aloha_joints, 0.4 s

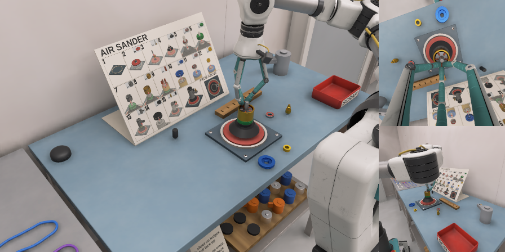R joints 99 53 -78 109 -82 102 -167, 463 -178 123, -1 4 -100, 72 70 2, 1, tips 0 -8 199, 6 3 199, -6 3 199. Torso joints 282. Base. Camera -90 494 705, 60 -51 -62, -65 -76 -1
[1.721, 0.932, -1.363, 1.902, -1.424, 1.773, -2.919, 0.01, 0.000, -0.008, 0.199, 0.006, 0.003, 0.199, -0.006, 0.003, 0.199, 0.282, 0.000, 0.000, 0.000]

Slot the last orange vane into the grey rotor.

[1.719, 0.936, -1.375, 1.907, -1.429, 1.760, -2.920, 0.00, 0.000, -0.005, 0.197, 0.002, 0.001, 0.198, -0.001, 0.001, 0.197, 0.283, 0.000, 0.000, 0.000]
